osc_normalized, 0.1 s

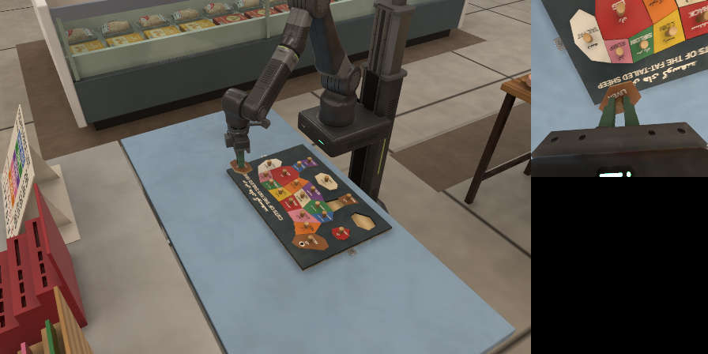R 563 144 89, 0 0 -100, 24 97 0, 13. Base. Camera 1014 1163 945, -36 -68 -64, -88 48 -1

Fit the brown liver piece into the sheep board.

[-0.085, 0.126, -0.002, 0.001, 0.001, -0.007, 0.99, 0.000, 0.000, 0.000]
